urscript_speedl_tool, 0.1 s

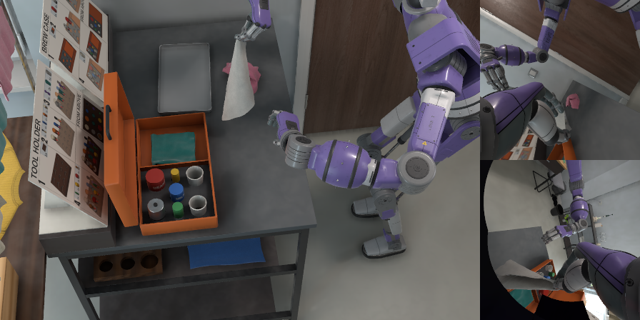R -7 1324 1379, -57 81 -12, 44 17 -88, 0, tips 15 40 125, 17 50 125, 3 46 125, -13 47 121. L 85 1520 1187, -39 84 37, -15 34 -93, 35, tips 15 -22 124, 21 -72 126, 4 -72 125, -13 -72 122. Base. Camera 2507, -1 81 58, 100 2 0

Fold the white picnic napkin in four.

speedl(in_tool([-0.016, 0.004, 0.006, -0.07, 0.22, 0.56]), a=5) # right
rq_move(255) # right
set_thumb([0.000, 0.000, 0.000]) # right
set_index([0.000, 0.000, 0.000]) # right
set_middle([0.000, 0.000, 0.000]) # right
set_ring([0.000, 0.000, 0.000]) # right
speedl(in_tool([0.035, -0.031, 0.009, 0.06, -0.41, 0.30]), a=5) # left
rq_move(162) # left
set_thumb([0.000, 0.000, 0.000]) # left
set_index([0.000, 0.000, 0.000]) # left
set_middle([0.000, 0.000, 0.000]) # left
set_ring([0.000, 0.000, 0.000]) # left
set_base([0.000, 0.000, 0.00])
